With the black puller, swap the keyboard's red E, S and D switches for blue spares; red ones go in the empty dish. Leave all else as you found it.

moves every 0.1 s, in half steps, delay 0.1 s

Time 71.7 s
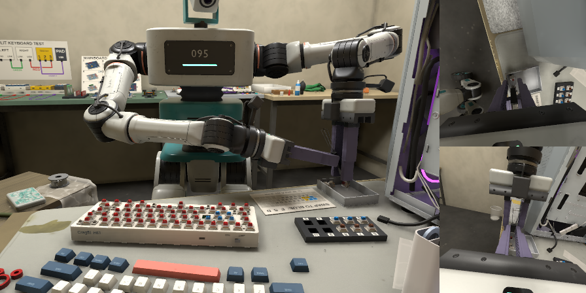C516 R566554403597523511514489402014e432537426 L572565403501599488515488402028e619487467

R498496499 L502496501
R494490498 L502488501
R487482496 L498474499
R479472493 L497462497
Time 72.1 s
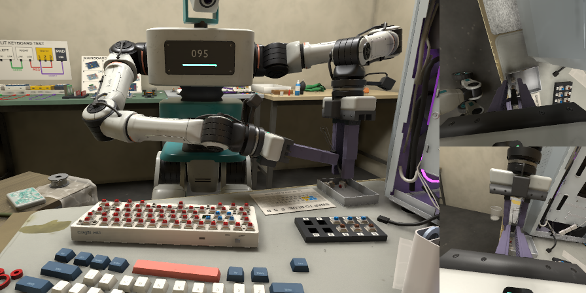C516 R566553403597523511514489402014e432537426 L572563403501599489515489402028e619487468

R464468487 L490460491
R446472479 L479470479502502501500
R432480468506500502500 L468484467
R428488463515502505500 L460494460503502499500
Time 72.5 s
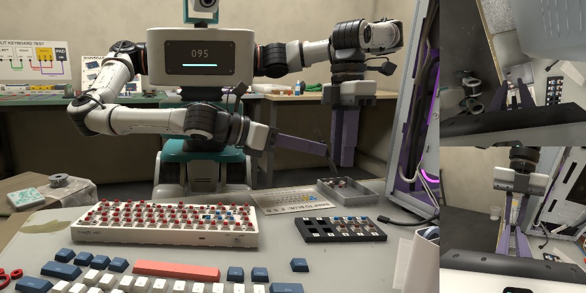C516 R556546399597524511513490401014e424533424 L568555400501599489514489402028e618484465

R437488459531508508500 L457500457503502499500
R451486457552516516500 L456500455502502501500
R461486458567524521500 L457500455502502501486e461482450
R464490461574528523500 L457500455e459484451
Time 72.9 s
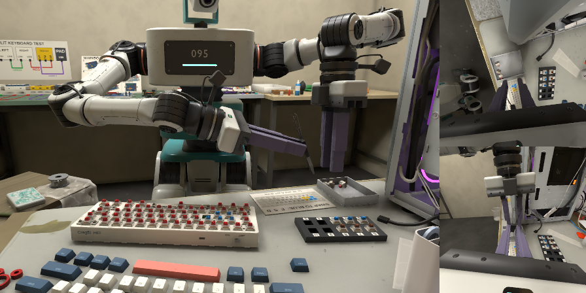C516 R543543390595529510504521402014e415528422 L559555390501600491513491401028e610480452

R462494461576530524500 L462502453502502501500e459490456
R459500462574532523500 L471504451502504501500
R456506465574536525500 L483506447502506501500
R455508471574538523500e487442494 L493510443504506501500
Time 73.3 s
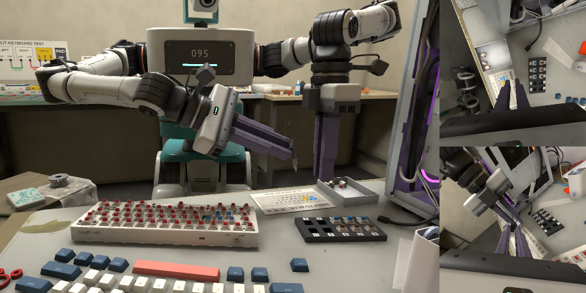C516 R534543382591541508475569432014e411514419 L551556379501600494510494401014e600477441

R451512474573540523500e487444496 L501512442506506502500
R448518479571542522500e484448499 L504512440506506502500
R446520485569544522500e480456502 L502512446504506499500
R444518491569546522500 L502514454503504499500
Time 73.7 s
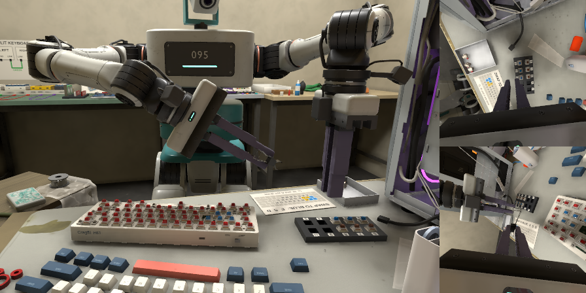C516 R523546376585552506449585490014e407502419 L552559366500600499506499400014e590481432

R443522495567548521500 L503518470
R444524499565550520500 L502522486500502500500
R442522505565552520500 L502518494
R443520509562556522500 L501512498
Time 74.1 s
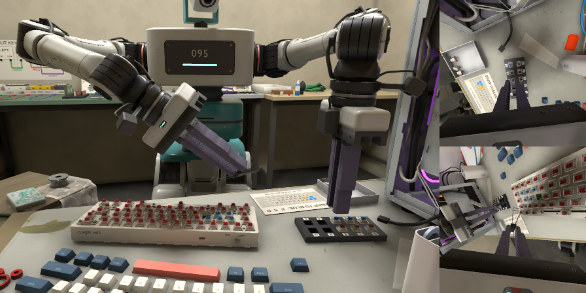C516 R510551376578562504445566552014e402493420 L552563361500600501504501400014e584484427

R444518512560558521500 L500506500
R447516515559558519500
R451518516555556517500
R457520516547552517500e504450514
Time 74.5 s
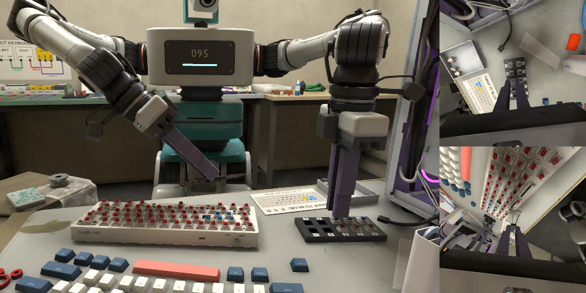C516 R498555379570572502472524593014e398481424 L552564361500600500503500400014e584485427

R471524514536540513500e508468507
R484532510521522507500e509494499
R492534504510508503500
R497526501
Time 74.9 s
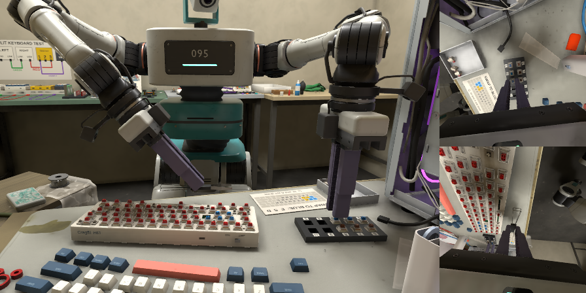C516 R492561381564577502496501600014e399475426 L552564361500600500504500400014e584485427

R500514500
hold
hold
hold
R500504500 L500504500
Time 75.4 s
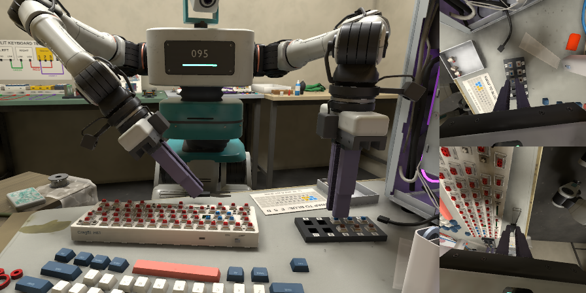C516 R492564381564577502496500600014e400477425 L552564361500600500504500400014e584485427

R500510500500502500500 L500506500
R500516500 L501510498500498500500
R501518503 L500510500
R499518502 L500510500
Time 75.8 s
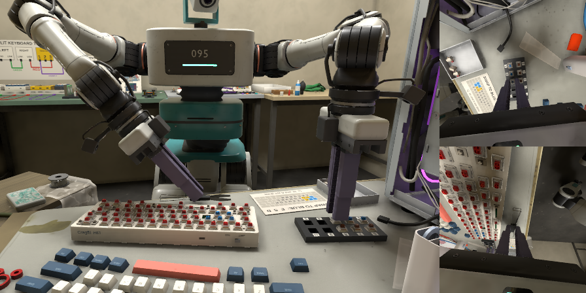C516 R492566381564577502497500600014e400478424 L552565360500600500504500400014e584486427

R499512502
R500506500 L500502500
hold
hold
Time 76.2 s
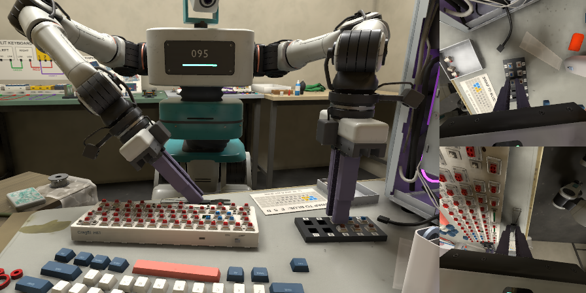C516 R492568382564577502497500600014e400479424 L552566360500600500504500400014e584486427

R500500500501500498514 L500500500498500499486
hold
L500500500500500500500
hold
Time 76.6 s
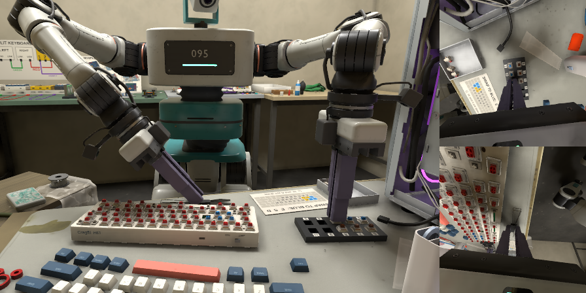C516 R492568381565576502497500600014e400480424 L552566361500600499504499400003e584486427

hold
hold
R500498500
R500492500 L500496500
R500484500 L500492500
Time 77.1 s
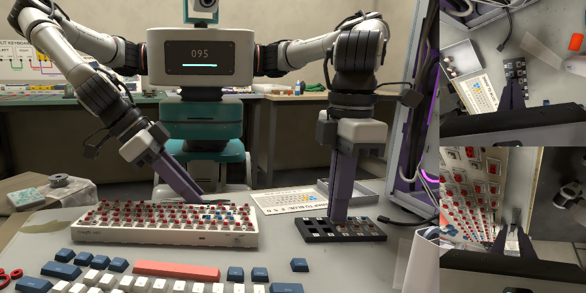C516 R492568382565576502497500600028e400480424 L552566361500600500504500400003e584486427

R500482500 L500488500
R500482500 L500488500
L500492500
hold
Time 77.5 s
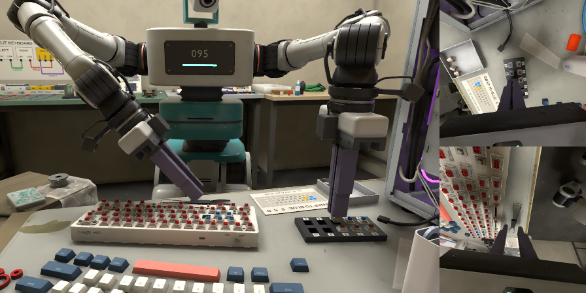C516 R492564381565576502497500600028e399477425 L552564361500600500504500400003e584485427

R500500500
hold
L500498500
R500496500 L500492500
R500492500 L498484499
R500486500 L487474500
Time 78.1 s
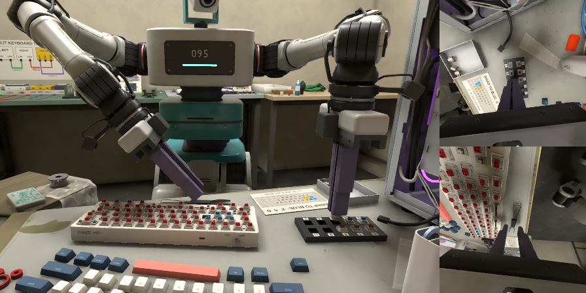C516 R492564381565576502497500600028e399477425 L552563361500600500504500400003e584485428

R500480500 L472472502500502500500
R497474501 L448480500498504499500
R494472500500500500540 L425490499496504499500
R485470500500500500540 L414494500496504501500
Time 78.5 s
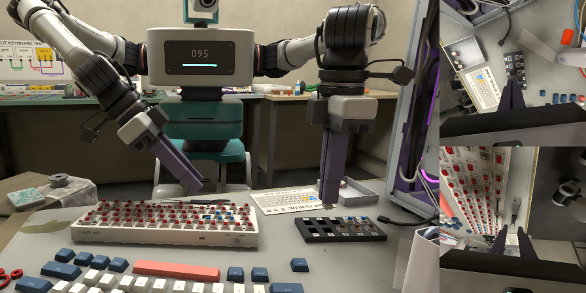C516 R492560382565576502497500600028e399475426 L545558361500600499503499400003e581482427

R479470502500500500540 L412496500496504501500
R470470501500500500540 L412498500497504501500
R465472504502500501523 L410498499497504501500
R463472503e465500518 L410496499496504501500
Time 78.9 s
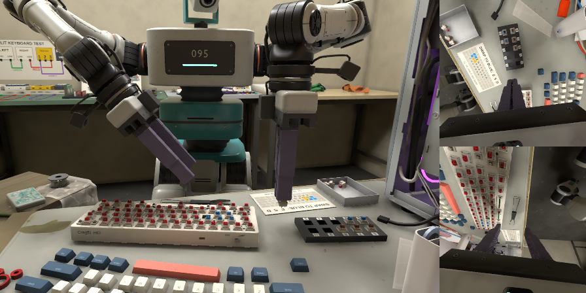C516 R487553382565576502497500600076e395471429 L526557361500600496500496400003e571481423

R462474501500500500500e462504520 L412496500496504501500
R462474501e471496520 L414498500496504501500
R465472504e471500520 L420500500496504501500
R468474502e469508518 L439504500496504501500
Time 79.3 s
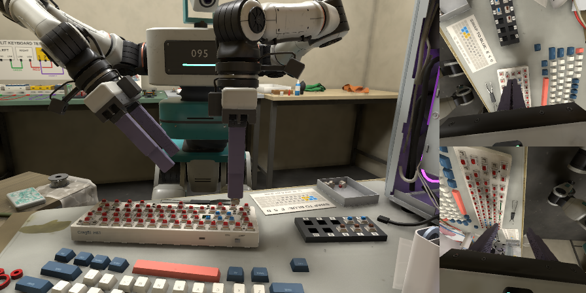C516 R478547382565576502497500600080e387470434 L506556361500600494497494400003e557481419

R472480502 L461510498
R481488500 L482512497
R489492501 L496510499
L502504501499500502500
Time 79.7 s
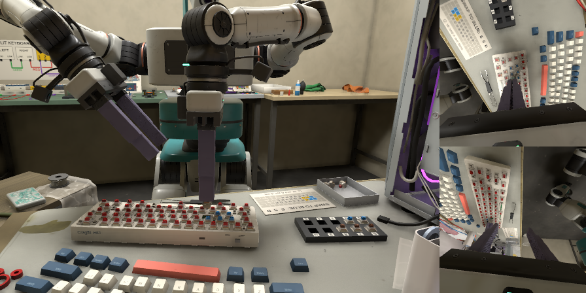C516 R472542383565576502497500600080e382471437 L496558360500600492495492400003e550483419

L502502501
hold
hold
L498504499
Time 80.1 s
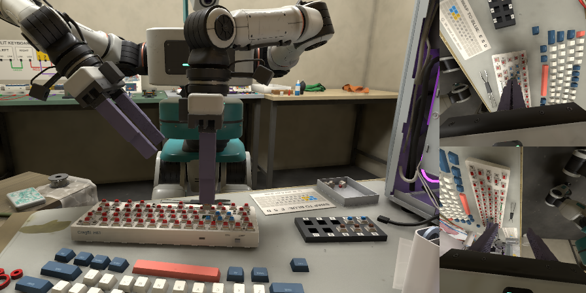C516 R472542383565576502497500600080e382471437 L497559360499600492495491400003e550483418

L498508499501502498500
L498512499
L499514497501500498500
L501512498
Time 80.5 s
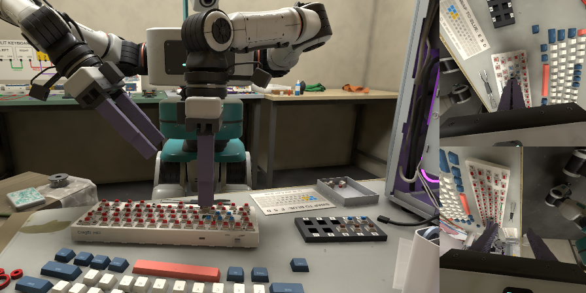C516 R472542383565576502497500600080e382471437 L496560360500600492494492400003e549484418

L500510500
L500510500
L501510498
L501508498
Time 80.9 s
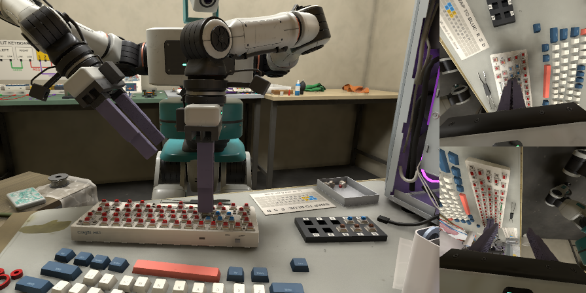C516 R472542383565576502497500600080e382471437 L496563360500600492494492400003e549485418

L500506500
hold
hold
hold
L499506502
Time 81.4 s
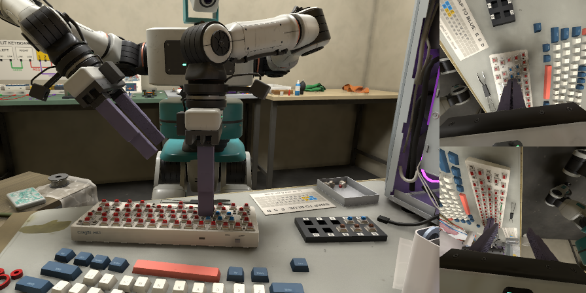C516 R472542383565576502497500600080e382471437 L496564360500600492494492400003e549486418

L499512504
L498518506
L498522506
hold
